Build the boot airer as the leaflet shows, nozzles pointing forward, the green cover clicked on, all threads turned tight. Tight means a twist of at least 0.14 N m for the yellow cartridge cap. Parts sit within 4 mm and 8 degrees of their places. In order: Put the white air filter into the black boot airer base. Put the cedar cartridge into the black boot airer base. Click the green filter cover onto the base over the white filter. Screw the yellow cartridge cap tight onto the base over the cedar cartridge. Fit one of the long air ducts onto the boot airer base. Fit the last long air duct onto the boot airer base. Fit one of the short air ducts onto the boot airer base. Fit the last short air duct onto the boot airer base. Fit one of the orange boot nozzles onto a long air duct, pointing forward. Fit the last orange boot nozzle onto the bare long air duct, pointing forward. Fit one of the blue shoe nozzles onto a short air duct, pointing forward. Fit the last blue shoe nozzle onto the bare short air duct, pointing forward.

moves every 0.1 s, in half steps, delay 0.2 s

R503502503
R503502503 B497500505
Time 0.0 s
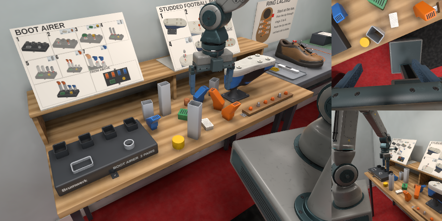C533 R537590418500600501598500521110e595475381

B489500517
B477499535
R501500498 B465498552
B457498564
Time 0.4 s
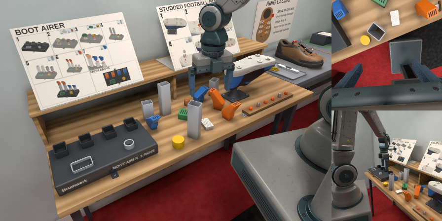C533 R536590411500600500597500525110e595475376

R500502498 B452497570
B451497574
B452497572
B458497566
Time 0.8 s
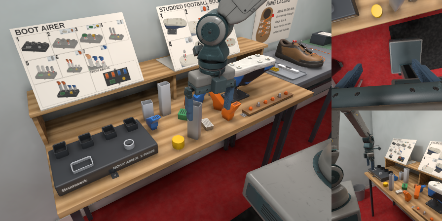C533 R531590378500600500591500542110e596475355

B465498553
B475499535
R500504508 B488499515
B502499506
